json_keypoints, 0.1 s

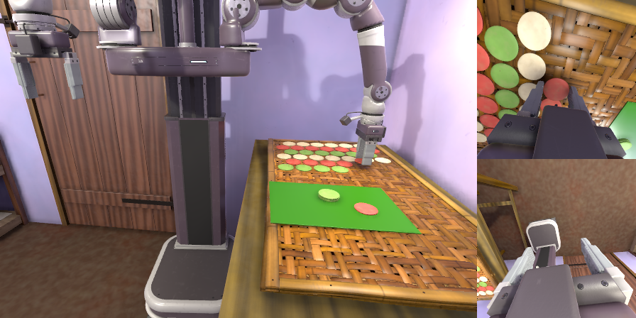R 346 -223 302, 0 0 -100, 0 -100 0, 94. L 104 613 64, 1 0 -100, 100 -7 1, 50. Base. Camera 924 198 377, -93 -1 -37, -2 100 1
{"right": {"points": [346.3, -223.2, 422.2, 346.2, -166.3, 302.2, 346.2, -280.3, 302.3]}, "left": {"points": [103.5, 613.6, 184.0, 139.4, 610.5, 64.2, 69.3, 615.6, 63.7]}, "base": [0.0, 0.0, 0.000]}

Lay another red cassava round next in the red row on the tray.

{"right": {"points": [346.7, -223.4, 422.0, 346.6, -166.4, 302.1, 346.6, -280.4, 302.0]}, "left": {"points": [102.6, 614.5, 175.8, 137.9, 612.2, 55.9, 68.1, 617.2, 55.8]}, "base": [-0.1, 0.1, 0.000]}
